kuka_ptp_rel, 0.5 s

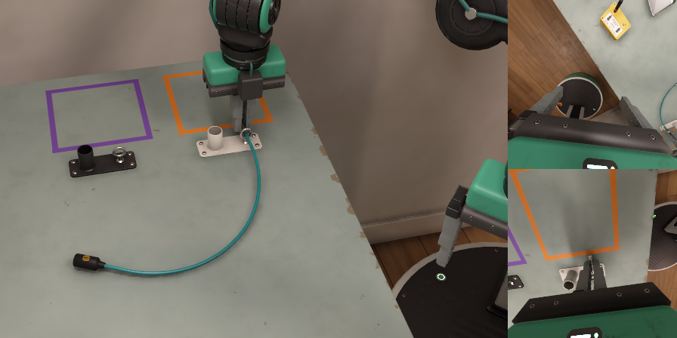R joints 19 136 -52 136 110 -44 -38, 260 -519 25, 1 0 -100, -72 69 0, 6. L joints 92 3 -65 92 93 -115 90, 494 -83 199, 0 0 -100, 0 -100 0, 110. Torso joints 467. Camera 1044 -74 812, -63 -34 -70, -50 86 4

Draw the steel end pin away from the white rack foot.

R: PTP_REL {A1 8.54, A2 -1.27, A3 -9.43, A4 -4.58, A5 2.34, A6 -2.52, A7 -22.96}
R: GRIP(0.0)
L: PTP_REL {A1 -0.01, A2 -0.01, A3 -0.02, A4 -0.07, A5 -0.02, A6 0.01, A7 -0.06}
